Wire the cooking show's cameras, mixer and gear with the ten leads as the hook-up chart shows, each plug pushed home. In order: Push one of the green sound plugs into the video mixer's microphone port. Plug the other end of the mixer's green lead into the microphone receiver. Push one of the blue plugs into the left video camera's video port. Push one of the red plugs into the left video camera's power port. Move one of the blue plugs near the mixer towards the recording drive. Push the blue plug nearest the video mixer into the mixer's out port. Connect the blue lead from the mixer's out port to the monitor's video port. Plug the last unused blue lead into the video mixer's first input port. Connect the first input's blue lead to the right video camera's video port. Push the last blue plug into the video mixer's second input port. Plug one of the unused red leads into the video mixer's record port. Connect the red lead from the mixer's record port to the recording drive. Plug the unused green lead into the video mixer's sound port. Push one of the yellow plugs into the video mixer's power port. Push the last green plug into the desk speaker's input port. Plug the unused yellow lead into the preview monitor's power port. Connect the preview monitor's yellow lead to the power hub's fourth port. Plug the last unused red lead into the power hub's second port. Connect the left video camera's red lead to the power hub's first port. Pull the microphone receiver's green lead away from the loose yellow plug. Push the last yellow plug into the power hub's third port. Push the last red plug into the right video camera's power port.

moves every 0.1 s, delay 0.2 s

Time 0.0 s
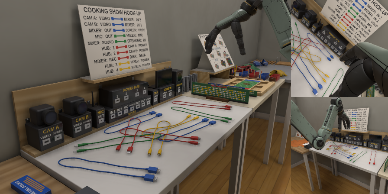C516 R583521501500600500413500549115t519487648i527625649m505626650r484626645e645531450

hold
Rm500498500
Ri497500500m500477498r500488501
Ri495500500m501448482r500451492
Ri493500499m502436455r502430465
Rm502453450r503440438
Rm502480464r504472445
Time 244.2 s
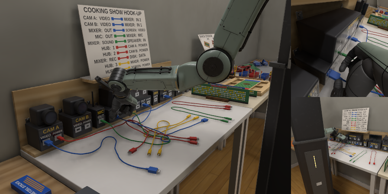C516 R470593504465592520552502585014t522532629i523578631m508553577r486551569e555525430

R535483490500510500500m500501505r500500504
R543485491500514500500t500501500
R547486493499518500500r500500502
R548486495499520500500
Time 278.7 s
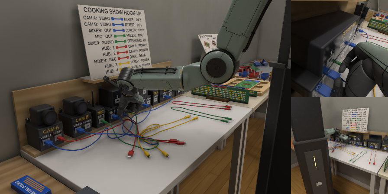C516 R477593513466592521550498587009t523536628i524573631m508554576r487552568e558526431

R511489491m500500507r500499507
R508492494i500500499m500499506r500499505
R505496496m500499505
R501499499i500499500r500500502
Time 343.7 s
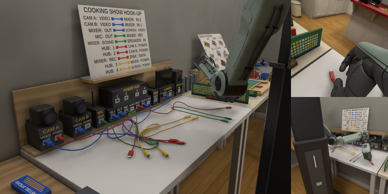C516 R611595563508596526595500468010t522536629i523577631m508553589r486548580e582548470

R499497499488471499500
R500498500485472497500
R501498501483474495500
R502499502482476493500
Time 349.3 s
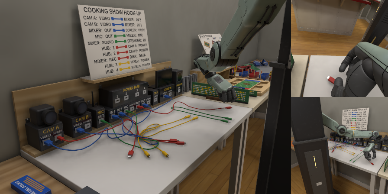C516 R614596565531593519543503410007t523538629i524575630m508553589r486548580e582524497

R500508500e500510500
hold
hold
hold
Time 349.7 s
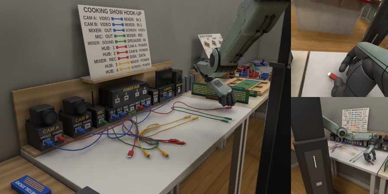C516 R614600566531593518543503410007t523538629i524575630m508553589r486548580e582530497

hold
R499504500
R499507500
R499509500
R500510501500501500500
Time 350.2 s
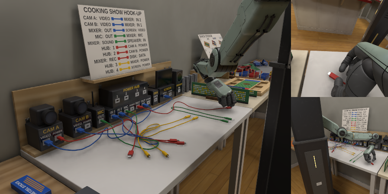C516 R614602565531593518543503410007t523538629i524575630m508553589r486548580e582530497

R500508500
R500505500
hold
hold
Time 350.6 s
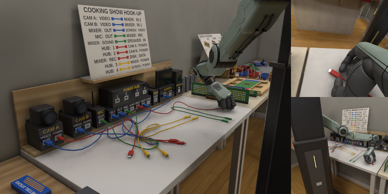C516 R614605566532593518542503409007t523538629i524575630m508553589r486548580e582526500

hold
Rt500505500i500497500
Rt499506500i500495500
hold
Rt500503500i501495500
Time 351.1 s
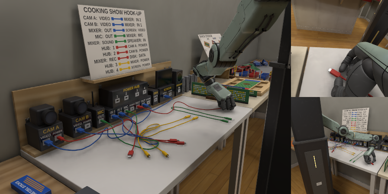C516 R614606566532593518542503409006t523539629i524575630m508553589r486548580e582525500

Rt501501498i501496498
Rt502511493i502489493m500500497r500501497
Rt503519488i504482488m500500496r500500496
Rt503521487i504480487
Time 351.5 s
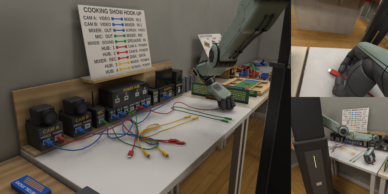C516 R614606566532593518542503409000t522542629i524570631m508553589r486548580e582525500

R500500500t503522487i504479487m500500496r500500497
Rt503523487m500500496r500500497
Ri504478486m500500496r500500497
Rt503522487m500500496r500501497
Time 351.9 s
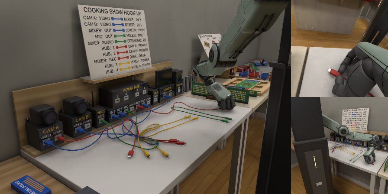C516 R614606566532593518542503410000t523543628i525570630m508553585r486548575e582525500

Rm500500496r500501497
hold
Rm500501497r500501497
R499498500500498500500
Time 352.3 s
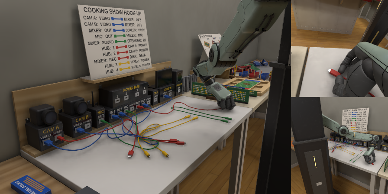C516 R614606566532593518542503409000t522544628i524570631m508553579r486549571e582525500

R499494500500496500500
R497490500500493500500m500500499r500502498
R494488500500488500500
R492487500500485500500
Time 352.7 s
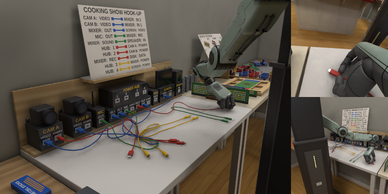C516 R613605566531593519545503411000t522544628i524570631m508554576r486550569e582529498

R489487500500483499500
R483488500500480499500
R478488500500477500500
R475488500500474500500
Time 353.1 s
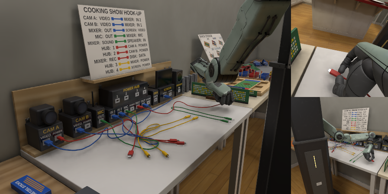C516 R609599566526593525563503423000t522544628i524570631m508554576r486552567e579540488

R474488500500473499500
R473488500501473499500
R472488500501473500500
R470490498500472500500
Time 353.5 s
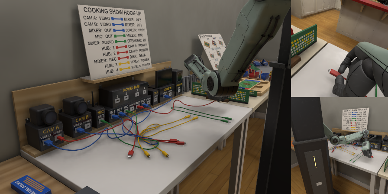C516 R598593567514594532588503452000t522544628i524570631m508554576r486552567e575551475

R467491497500472500500
R464493496501473500500
R464493495501473500500
R463493495500473500500
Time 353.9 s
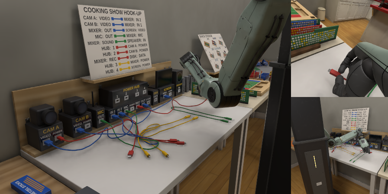C516 R584589566500594535600503493000t522544628i524570631m508554576r486552567e574558463

R463494496500473500500
R463499496501474501500
R462503496501476501500
R460507496501478500500
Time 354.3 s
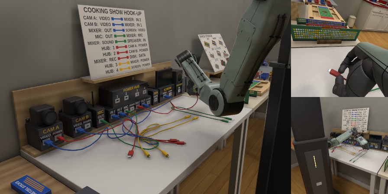C516 R567586564486594532594502534000t522544628i524570631m508554576r486552567e573562454

R459511496501479500500
R459512496502479501500
R460512497502480501500
R462512499501482501500
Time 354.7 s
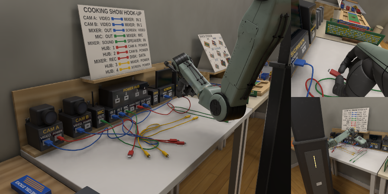C516 R548589562476593526576501565000t522544628i524570631m508554576r486552567e572564449

R465511502501485501500
R473509508501492501500
R481506511500498501500
R488503509
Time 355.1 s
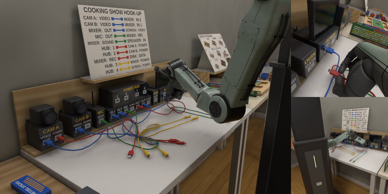C516 R531593562469593520555500583000t522544628i524570631m508554576r486552567e571564447

R494501505500500501500
hold
hold
hold
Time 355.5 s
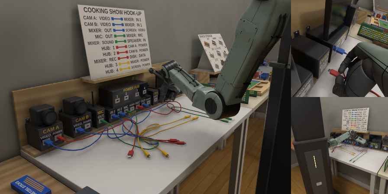C516 R525595565468593520553500585000t522544628i524570631m508554576r486552567e568562451

hold
R498500502501500500500
R497500503
R496500504502500499500
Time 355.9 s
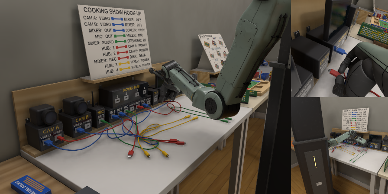C516 R525595566468593520554500584000t522544628i524570631m508554576r486552567e568562451

R497500503
R498500501501499500500
hold
hold
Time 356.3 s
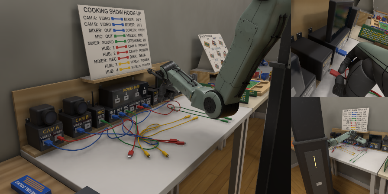C516 R523595567469592522553498585000t522544628i524570631m508554576r486552567e567562452

hold
R499500501501501499500
R498500502502501498500
R496499502
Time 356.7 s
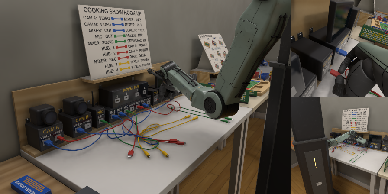C516 R523595567469592522553498585000t522544628i524570631m508554576r486552567e567562451

R496500502501500499500
R497500502
hold
R497500502
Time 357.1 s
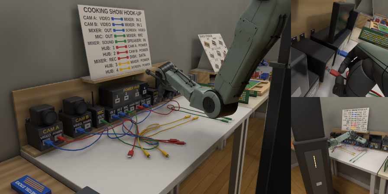C516 R522595568471593524553495584000t522544628i524570631m508554576r486552567e566562452

hold
hold
hold
R499500502499500499500
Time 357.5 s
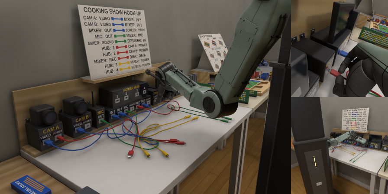C516 R522595568471593524554495584000t522544628i524570631m508554576r486552567e566561452

R499500501499500498500
R500501500499500498500
R501501500499500498500
Rt504521488i505478484
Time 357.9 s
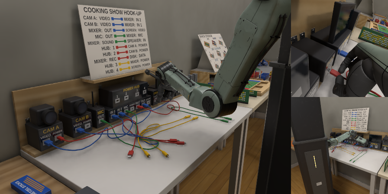C516 R522595568472593524554495584000t522544628i524570631m508554576r486552567e566561452

hold
hold
hold
R499500501500500501500
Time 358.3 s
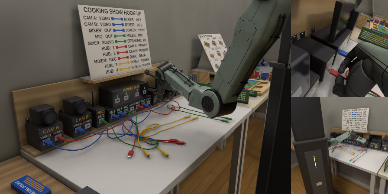C516 R522596568474594523553494584000t522544628i524570631m508554576r486552567e565561453

R498500501
R497500502
hold
hold
hold
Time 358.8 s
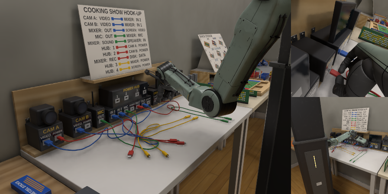C516 R522596568473594523554495584000t522544628i524570631m508554576r486552567e565561453

R496500502
R494499503
R492499504
R491499505
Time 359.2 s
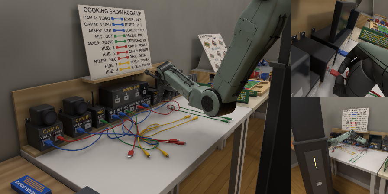C516 R522596568473594523554495584000t522544628i524570631m508554576r486552567e565561453

hold
hold
hold
Rt504517491i504482489
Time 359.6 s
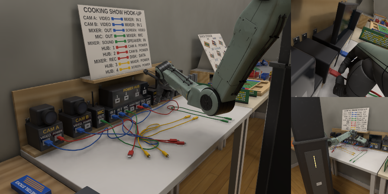C516 R521596569473594523554495584000t521544628i524570630m508554576r486552567e564560454

R496500502t501506498i501493497
R497500501t500499500i500501500
R498500501
R500501500t500499500i500501500
R501500499t501499500i500501500
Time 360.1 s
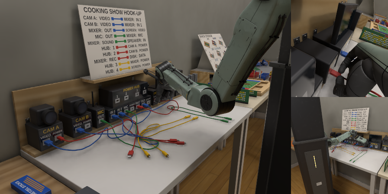C516 R521595569473593523554495584000t521543628i524571631m508554576r486552567e564560454

R502497498t501497500i500503500
R503493497t501493500i499506500m500499504r500498504
R507489494t500495500i499505500m500499507r500498506
R513485491499500499500t500497500m500501508r500499506
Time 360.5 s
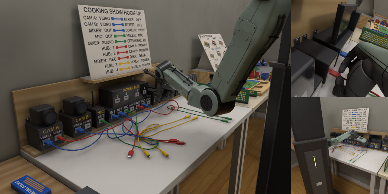C516 R521594569473593523553495584004t521541628i524573631m508554576r486552567e565560454

R520482486497500495500m499500507r500499507
R526480481495500492500t501500500i500499500m499500506r500499506
R531479478492499487500m500499505r500498505
R534478476489498483500r500499503
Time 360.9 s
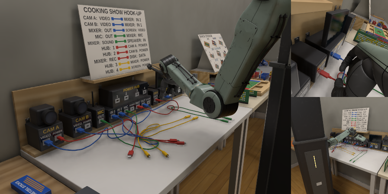C516 R528587564477595520553495584010t522536628i523577631m508553585r486550575e567562452

R535481475488498481500m500500502
R537487474487498479500
R538493473487498478500
R539497472487498477500
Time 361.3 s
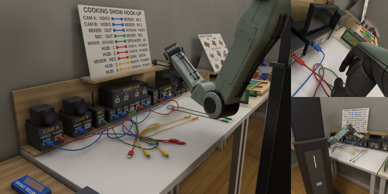C516 R545579552501600505550495587009t522536628i523576631m508552589r486548579e567562452

R539499472487498477500
R539499472487498477500
R538502472488498477500
R537507473489498478500
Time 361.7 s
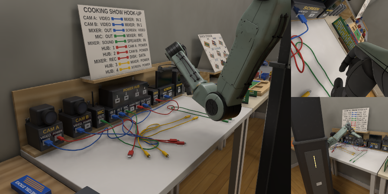C516 R563577539534593488545495589009t522536628i523576631m508552589r486548580e568563449

R536515474490498479500
R533522476490498479500
R530527478491499481500
R527530481493499483500
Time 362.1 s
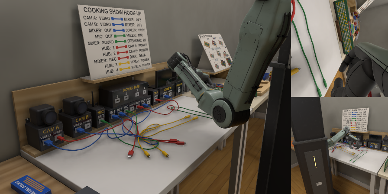C516 R581581526562575475541496591009t522536628i523576631m508552590r486548580e572566441

R521531485495499487500
R513528490497499492500
R506521495498499496500
R502514498
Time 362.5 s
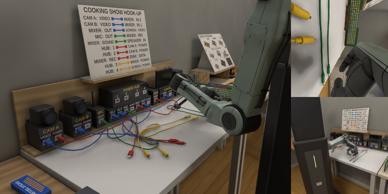C516 R592594518577556470539496592009t522536628i523576631m508552590r486548580e577568432

R500507500
hold
hold
R504501499500500502500
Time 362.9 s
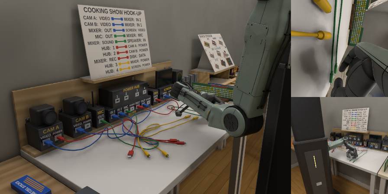C516 R593599518578554469538497592009t522536628i523576631m508552590r486548580e578569430

R508504497500500503500
R509508496500500503500
R508509497501500502500
R504508499
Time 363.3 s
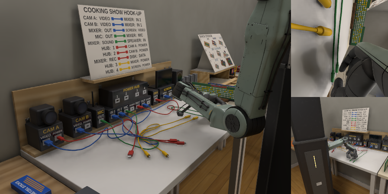C516 R595600517577556469538498592009t522536628i523576631m508552590r486548580e579569429

R501506499
R500503500
hold
hold
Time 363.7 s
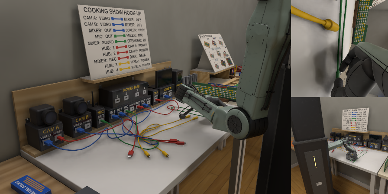C516 R597603516576558470538498592009t522536628i523576631m508552590r486548580e581569427

Rt500501500i500498500
Rt500504500i501495500
Ri501495500
Ri501495500
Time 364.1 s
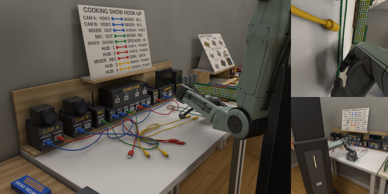C516 R597604516576558470538498592008t522537628i523576631m508552590r486548580e581569427

Rt500502500i501495500
Ri500495500
Rt500503500i500495500
Rt499504500i500495500
